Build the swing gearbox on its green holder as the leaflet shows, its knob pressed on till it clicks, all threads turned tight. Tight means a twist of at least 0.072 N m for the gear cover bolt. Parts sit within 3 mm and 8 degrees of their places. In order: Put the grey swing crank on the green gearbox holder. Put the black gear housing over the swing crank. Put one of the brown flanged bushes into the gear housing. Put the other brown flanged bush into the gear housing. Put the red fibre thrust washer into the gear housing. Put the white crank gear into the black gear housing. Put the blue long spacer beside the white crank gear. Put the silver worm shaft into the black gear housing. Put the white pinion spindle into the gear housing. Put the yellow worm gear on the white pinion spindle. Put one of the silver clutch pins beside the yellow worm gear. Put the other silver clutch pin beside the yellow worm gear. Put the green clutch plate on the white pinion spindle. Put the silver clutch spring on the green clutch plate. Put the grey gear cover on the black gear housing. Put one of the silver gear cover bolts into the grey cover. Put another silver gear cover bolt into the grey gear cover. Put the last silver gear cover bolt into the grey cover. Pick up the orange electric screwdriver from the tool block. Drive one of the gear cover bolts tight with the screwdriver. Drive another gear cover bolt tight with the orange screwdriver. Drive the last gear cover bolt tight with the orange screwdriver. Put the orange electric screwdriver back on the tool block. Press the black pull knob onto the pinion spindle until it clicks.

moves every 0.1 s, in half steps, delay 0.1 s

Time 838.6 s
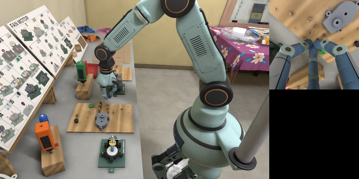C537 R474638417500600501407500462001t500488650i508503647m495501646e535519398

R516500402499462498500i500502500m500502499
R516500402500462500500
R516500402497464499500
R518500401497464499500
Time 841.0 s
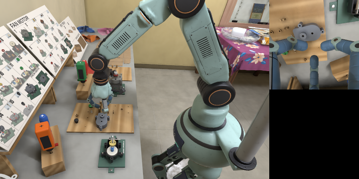C537 R471638398500600499438500421028t500478633i519511633m481511632e534518390

R487568537503510501500
R496580514503510501500
R500564500
R502544499t500500501
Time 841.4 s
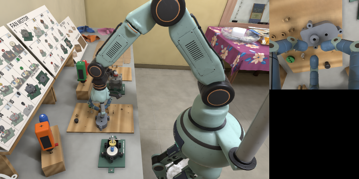C537 R469652403501600500433501425028t500478632i519511633m481511632e527524393

R502520499
R502506499
hold
hold
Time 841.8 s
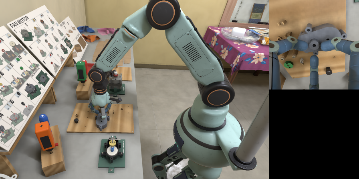C537 R469656403500600500433500426028t500478633i519511633m481511632e523527393

R500512500
R499524498
R499522498
R500516500
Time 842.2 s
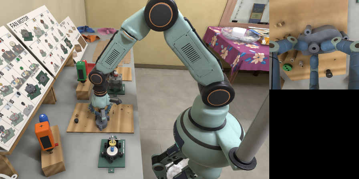C537 R469659402500600500433500425028t500478633i519511633m481511632e522529394

R500508500
R500502500
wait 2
Rt500505500i496497500m504497500
hold
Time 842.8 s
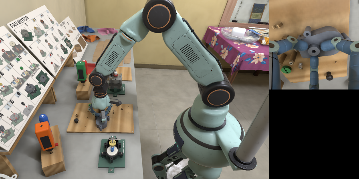C537 R469661402500600500433500425027t500478633i519511633m481511632e521530394

Rt500505500i496497500m504498500
Rt500504500i496497500m504498500
Rt500499500i499500500m501500500
Rt500502498i496498497m504498497
Rt500505496i492495494m508495494
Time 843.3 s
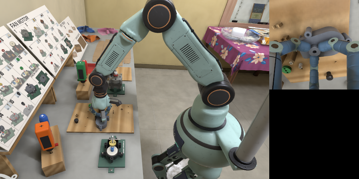C537 R469661402500600500433500425018t500483634i515509633m485509633e521530394

Rt500508494i489494492m511494492
Rt500507495
R502494499t500506496m510495494
R507490501
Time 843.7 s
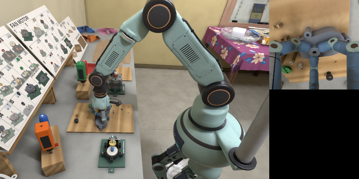C537 R469661402500600500433500425016t500484632i514508632m486508632e521529394

R523488501
R544490501
R567494501
R584498503
